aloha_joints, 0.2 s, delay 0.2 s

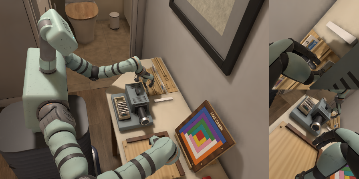R joints 47 99 -38 105 155 -77 -45, 443 -350 172, 0 0 -100, 18 98 0, 68, tips 13 -1 104, 18 80 105, 4 79 105. L joints 45 18 -15 101 47 -113 65, 588 143 59, -1 0 -100, -100 1 1, 13, tips 13 -26 104, 17 -52 105, 3 -52 105. Torso joints 178. Base. Camera 206 -782 1013, 22 67 -71, 96 -26 5
[0.786, 0.306, -0.259, 1.757, 0.824, -1.973, 1.137, 0.17, 0.013, -0.026, 0.104, 0.017, -0.052, 0.105, 0.003, -0.052, 0.105, 0.828, 1.727, -0.665, 1.824, 2.697, -1.350, -0.793, 0.85, 0.013, -0.001, 0.104, 0.018, 0.080, 0.105, 0.004, 0.079, 0.105, 0.178, 0.000, 0.000, 0.000]

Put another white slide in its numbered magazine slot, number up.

[0.782, 0.307, -0.262, 1.756, 0.820, -1.965, 1.134, 0.07, 0.013, -0.030, 0.104, 0.017, -0.048, 0.105, 0.003, -0.046, 0.105, 0.828, 1.727, -0.665, 1.824, 2.698, -1.350, -0.793, 0.85, 0.012, -0.002, 0.105, 0.018, 0.080, 0.105, 0.004, 0.079, 0.105, 0.178, 0.000, 0.000, 0.000]
